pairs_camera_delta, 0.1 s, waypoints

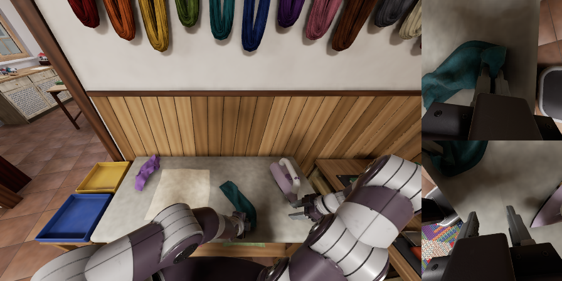R 383 326 651, -45 52 72, 47 -55 69, 50. L 166 395 680, 47 38 80, -14 92 -35, 11. Base. Camera 1627, 0 -77 -63

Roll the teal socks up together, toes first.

R: position x=+0 y=+1 z=+0 rotation rx=-0.2 ry=+0.1 rz=-0.2 | L: position x=+1 y=-1 z=-1 rotation rx=+0.0 ry=-0.2 rz=+0.0 grip=-2 | base forward=+0 left=+0 turn_left=+0.0
